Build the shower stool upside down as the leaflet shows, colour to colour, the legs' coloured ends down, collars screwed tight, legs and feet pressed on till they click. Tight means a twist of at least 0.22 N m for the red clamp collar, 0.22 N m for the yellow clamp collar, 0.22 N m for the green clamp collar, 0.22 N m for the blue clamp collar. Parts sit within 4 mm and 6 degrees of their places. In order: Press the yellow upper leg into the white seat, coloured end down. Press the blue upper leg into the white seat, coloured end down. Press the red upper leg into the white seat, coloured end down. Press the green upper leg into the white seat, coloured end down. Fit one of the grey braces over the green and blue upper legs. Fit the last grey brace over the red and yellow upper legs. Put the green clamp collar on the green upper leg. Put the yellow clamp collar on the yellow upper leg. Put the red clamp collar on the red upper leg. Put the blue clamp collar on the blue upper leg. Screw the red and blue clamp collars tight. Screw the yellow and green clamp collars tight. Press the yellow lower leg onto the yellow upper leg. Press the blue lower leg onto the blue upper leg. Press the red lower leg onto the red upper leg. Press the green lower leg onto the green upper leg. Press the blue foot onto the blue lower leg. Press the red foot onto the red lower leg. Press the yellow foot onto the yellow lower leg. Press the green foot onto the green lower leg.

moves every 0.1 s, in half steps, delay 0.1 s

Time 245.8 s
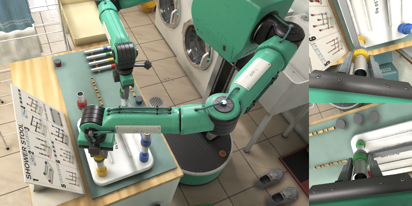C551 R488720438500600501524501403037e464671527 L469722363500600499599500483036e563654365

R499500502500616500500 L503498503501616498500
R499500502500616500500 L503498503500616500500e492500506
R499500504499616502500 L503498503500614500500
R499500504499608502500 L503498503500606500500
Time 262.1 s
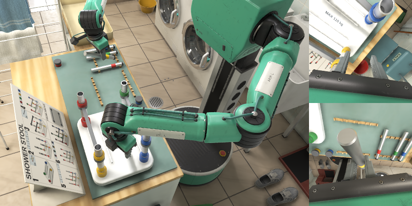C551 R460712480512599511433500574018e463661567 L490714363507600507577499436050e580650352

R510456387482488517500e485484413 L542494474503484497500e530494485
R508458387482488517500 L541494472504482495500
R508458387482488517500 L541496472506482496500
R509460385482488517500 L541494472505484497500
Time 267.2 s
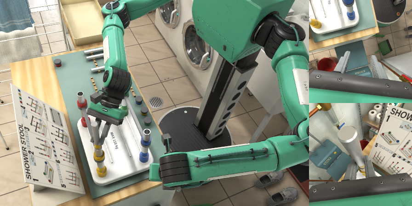C551 R470697361473569433407499537018e476664491 L526707338501595531600500497050e616649341

R501512504
R501498504
R501494504
hold
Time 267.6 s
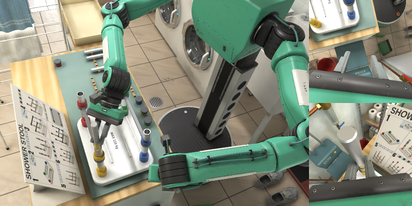C551 R470697361473570434407499537018e476663491 L525708337501595531600500497050e616649341

hold
hold
R501492504500500500516
hold
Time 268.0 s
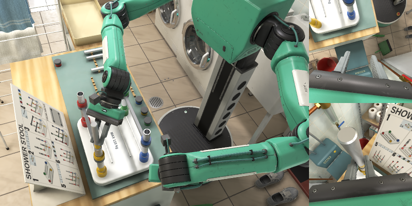C551 R470697361473571434407499537018e476663491 L525707338501595531600500497050e616649341

hold
hold
R503500505503502499500
R506500519509506497500
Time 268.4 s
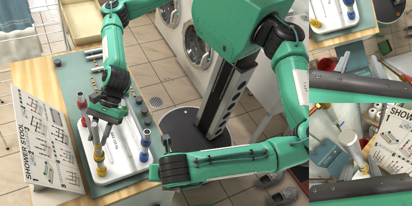C551 R470697361473571434407499537034e476662491 L525707338501595531600500497050e616649341

R511496537515508492500
R516494558520510492500
R519496576520512490500
R523496596520512490500
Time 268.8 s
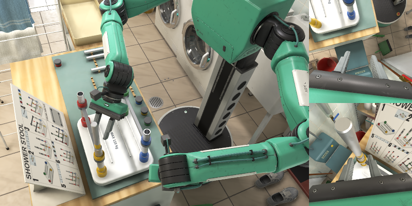C551 R472696370473579445409499543034e474660492 L525708338501595531600500497050e616649341

R522498611521512488500
R517502620521512488500e472502560
R512508622521512488500
R508512623521512488500
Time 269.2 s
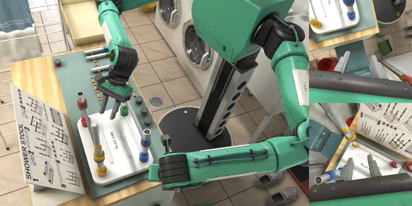C551 R476697392475588459413499550034e468658504 L525707338501595531600500497050e616649341

R502514621522512486500
R497518621520512485500
R494522620520512485500
R492524620520510485500
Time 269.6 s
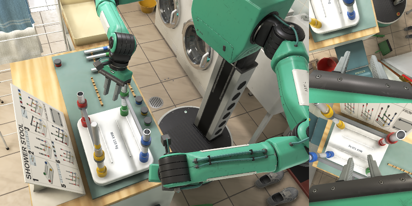C551 R476700417480594473418499557034e463659519 L525708338501595531600500497050e616649341

R490526619520510485500
R488528618520512485500
R486530618518512485500
R484530617518512483500
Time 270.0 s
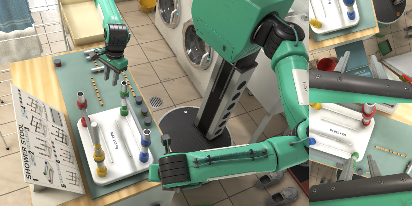C551 R473706440488599488423499563034e460660536 L525707338501595531600500497050e616649341

R484530617518512483500
R483530614518512483500
R483530614516512484500
R482532612516512484500
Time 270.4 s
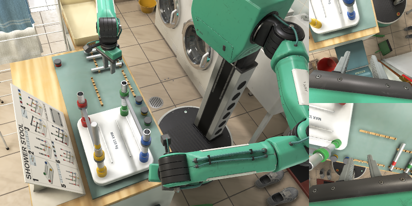C551 R469712464500600500428500570034e461662554 L525707338501595531600500497050e616649341

R482532612516510482500
R480534609516510482500
R478534609516512482500
R478534609515512482500
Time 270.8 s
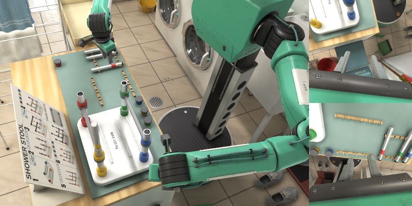C551 R465719486513599511434500575034e464662572 L525707338501595531600500497050e616649341

R478534609515512482500
R479536607514510484500
R479536607514510484500
R477536606513512481500
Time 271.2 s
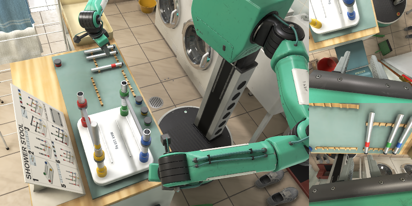C551 R460727508526595519440501580034e470662586 L525707338501595531600500497050e616649341

R478538604513512481500
R478540602513510481500
R477542600513510481500
R476546597513512481500
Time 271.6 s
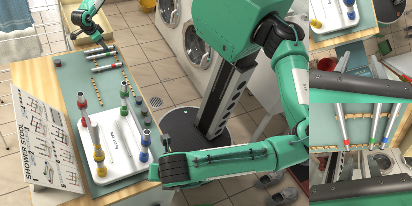C551 R455735530541588524447501585034e475662595 L525707338501595531600500497050e616649341

R478548592513512481500
R482546578511510480500
R487540563511510480500
R494530544511510480500
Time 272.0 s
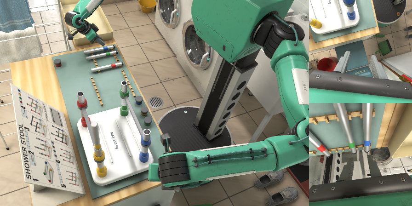C551 R451745547556579527455502589034e477664598 L525707338501595531600500497050e616649341

R499522529508510482500
R500510513506506489500
hold
R503498499500500500500
